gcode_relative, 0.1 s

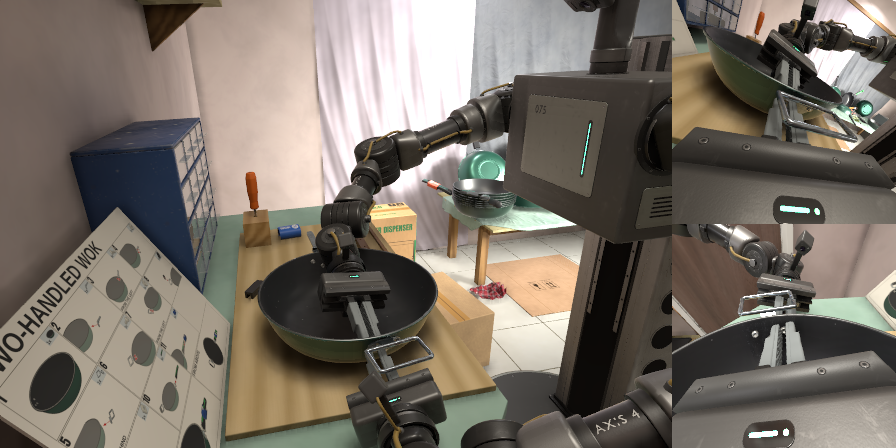R 577 220 85, -4 96 -29, 98 9 15, 8. L 574 251 72, -2 -100 1, -97 2 23, 7. Base. Camera 701 727 475, -15 -92 -36, -98 18 -5

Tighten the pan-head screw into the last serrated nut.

T1 G91 G1 X0.0 Y0.0 Z0.0 A-1.0 B11.0 C-3.4 S0.0
T2 G91 G1 X0.0 Y0.0 Z0.0 A0.0 B0.0 C0.0 S0.0
